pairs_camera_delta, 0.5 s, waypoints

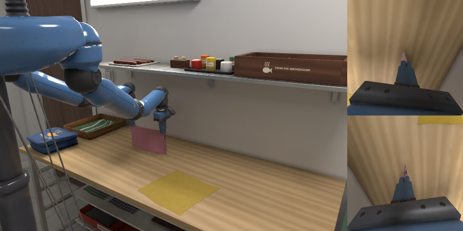R -60 89 1583, 3 94 33, -59 28 -75, 2. L -253 52 1719, 4 94 33, 60 -29 75, 2. Base. Camera 724, -2 -95 -30

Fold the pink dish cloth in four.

R: position x=+28 y=+17 z=-54 rotation rx=+5.9 ry=+14.3 rz=-1.4 grip=-1 | L: position x=+66 y=+4 z=-15 rotation rx=+6.2 ry=+14.4 rz=-1.3 grip=-1 | base forward=+0 left=+0 turn_left=+0.0
